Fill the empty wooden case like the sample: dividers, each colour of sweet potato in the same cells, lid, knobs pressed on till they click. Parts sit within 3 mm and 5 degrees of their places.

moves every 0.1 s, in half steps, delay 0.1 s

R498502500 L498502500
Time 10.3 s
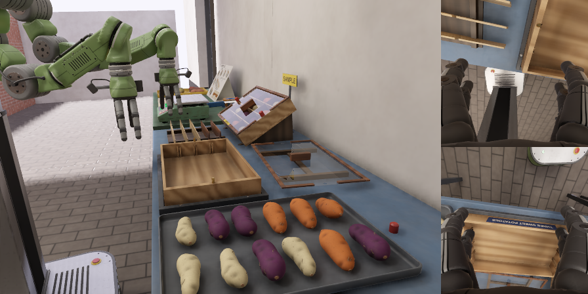C518 R437549465500600500464500593126t518426647i518574647m482574647r482426647e366514476 L455549540500600500536500407126t518574647i518426647m482426647r482574647e382502556

B502497497
B508488488
B517476476
B524464465
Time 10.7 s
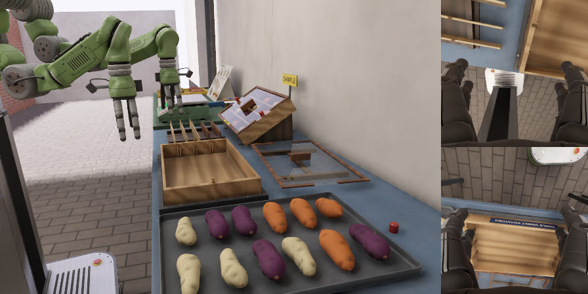C518 R437548461500600500466501594126t518426647i518574647m482574647r482426647e367514475 L458549536500600499535499406126t518574647i518426647m482426647r482574647e384502555

L510506492 B530454457
B533448451
B535446448
B534448449
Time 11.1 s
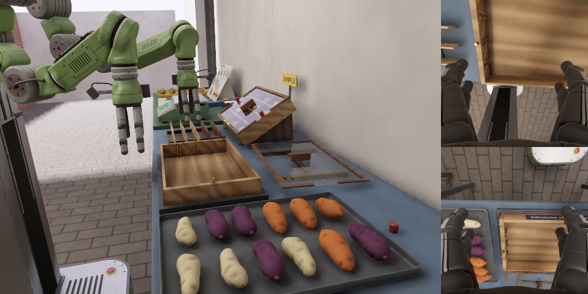C518 R451549429500600500480500598126t518426647i518574647m482574647r482426647e382514452 L482549500500600500521500402126t518574647i518426647m482426647r482574647e411501528

B531452454
B526459461
B520469470
B513481481
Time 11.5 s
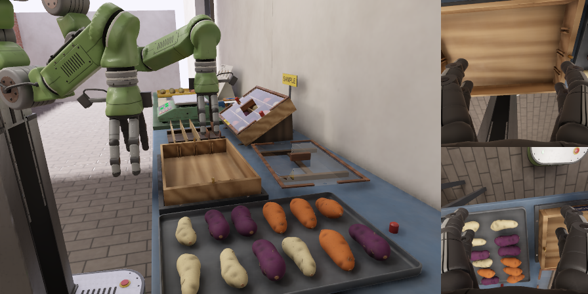C518 R456549404500600500490499600126t518426647i518574647m482574647r482426647e389514437 L494549471499600500510500401126t518574647i518426647m482426647r482574647e426501510

hold
hold
hold
hold
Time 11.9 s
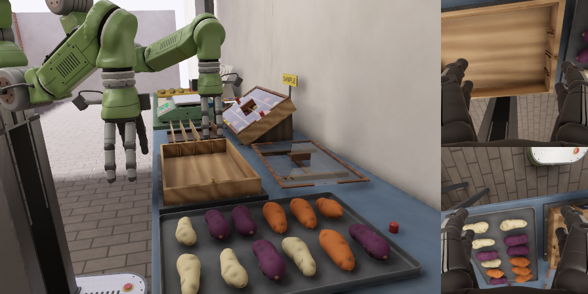C518 R456549400500600500492500600126t518426647i518574647m482574647r482426647e391514431 L496549466500600500508500400126t518574647i518426647m482426647r482574647e430502503

L501502496
hold
hold
hold
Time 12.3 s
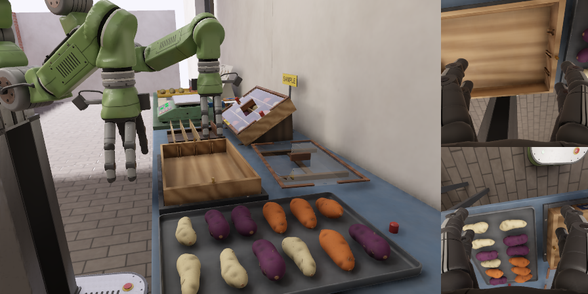C518 R456549399500600500492500600126t518426647i518574647m482574647r482426647e392514431 L496549466500600500508500400126t518574647i518426647m482426647r482574647e430501503

hold
R498506488 L491502518t500496500i500504500m500504500r500496500
R501514468e512500492 L487506531500498500500t500490500i500510500m500510500r500490500
R497522444 L479510555500488500500t500488500i500512500m500512500r500488500
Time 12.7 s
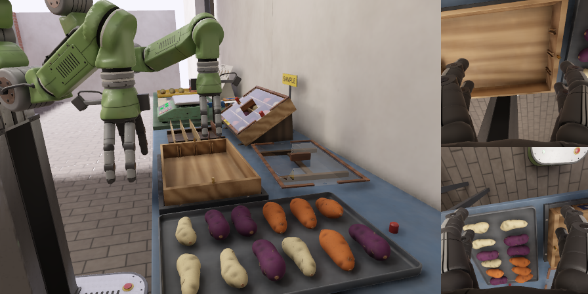C518 R456550397500600500492500600126t518426647i518574647m482574647r482426647e393515431 L495549469500600500508500400122t518569647i518431647m482431647r482569647e429503505

R490526428 L472512573500476500500t500490500i500511500m500511500r500489500
R481526410 L463516591500468500500t500493500i500511500m500511500r500489500
R473522399 L459514598500462500500t500495500i500511500m500511500r500489500
R466520395 L458516601501460502500t500495500i500511500m500511500r500489500
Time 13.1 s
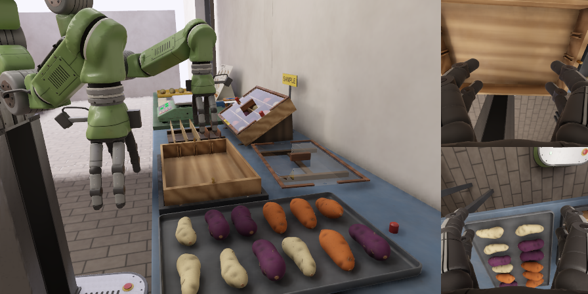C518 R454555382500600501492499600126t518426647i518574647m482574647r482426647e396516427 L489551484500600499525499403099t518558647i518443647m482443647r482557647e422507513

R461520395 L460516602501458502500t500494500i500511500m500511500r500489500
R461518399 L460518602502458501500t500493500i500511500m500511500r500489500
R463514407 L460518602502458501500t500492500i500511500m500511500r500489500
R470510430 L460518602501458502500t500491500i500512500m500512500r500488500
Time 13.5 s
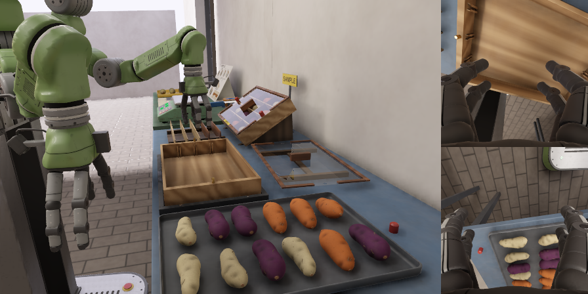C518 R447558361500600501492499600126t518426647i518574647m482574647r482426647e400517419 L481554504500600499552499415078t518551647i518457647m482457647r482543647e411513523

R479508452 L461516604501460502500t500491500i500512500m500512500r500488500
R489504476 L458518603502460501500t500491500i500512500m500512500r500488500
Re495472506 L458518603502458501500t500491500i500512500m500512500r500488500
L460518602502458499500t500488500i500511500m500511500r500489500
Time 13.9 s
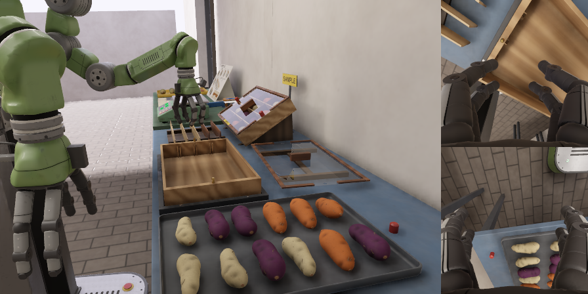C518 R443560352500600501492499600126t518426647i518574647m482574647r482426647e402516413 L473557525500600499574499433053t518540647i518471647m482471647r482529647e401517530

Re495476510 L460516602500458500500t500488500i500506500m500506500r500494500
Re496482507 L460518602501460502500t500487500i500504500m500504500r500496500
L460518602502460501500t500495499i500509498m500509498r500491498
L460518602502460501500t500481493i500529487m500529487r500471487
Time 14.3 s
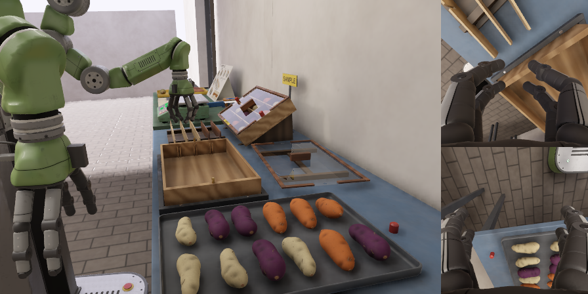C518 R443560352500600500492500600126t518426647i518574647m482574647r482426647e401514414 L465560546500600499590499457029t518524647i518479647m482479647r482521647e393519533

L458516603503458501500t500496500i500499500m500499500r500501500
L460518602501458502500
L460518602502460499500m500487505r500513505
L461518604502460499500i500493502
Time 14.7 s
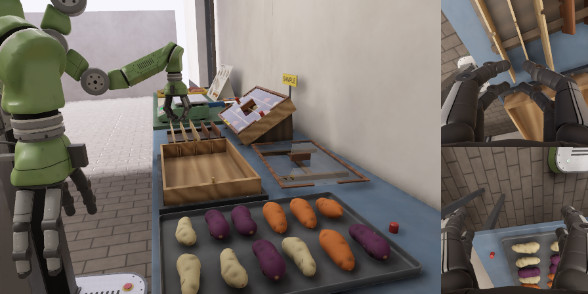C518 R443559352500600500492500600126t518426647i518574647m482574647r482426647e401514414 L456564569501600499599499489021t518519647i518482646m482482646r482518646e389521536

L460520602503460501500
L463524597502462501500m500499500r500501500
L465530590502466501500
L476534564502478501500
